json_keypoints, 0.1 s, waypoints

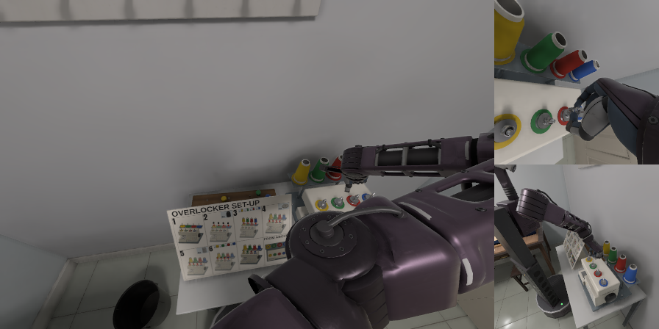R 96 -552 280, -27 0 -96, 15 -99 -5, 4, tips 15 26 91, 15 48 92, 5 37 56, -8 35 50, -18 34 45. Base. Head -45 46. Camera 105 -60 751, 49 -49 -72, -71 -71 0
{"arm": {"points": [129.4, -552.6, 395.6, 94.7, -540.5, 280.7, 98.3, -563.8, 279.6], "thumb": [14.8, 26.0, 90.6], "index": [15.5, 47.7, 91.7], "middle": [5.3, 36.6, 56.0], "ring": [-8.1, 34.5, 49.9], "little": [-18.0, 34.0, 45.2]}, "base": [0.0, 0.0, 0.000], "head": [-0.785, 0.804]}

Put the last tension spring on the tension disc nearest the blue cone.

{"arm": {"points": [95.5, -594.0, 394.2, 61.3, -584.2, 279.1, 64.1, -604.8, 278.4], "thumb": [15.2, 29.7, 89.5], "index": [16.2, 43.9, 89.7], "middle": [5.2, 36.6, 57.6], "ring": [-8.1, 34.6, 49.8], "little": [-17.8, 34.1, 45.1]}, "head": [-0.782, 0.804]}
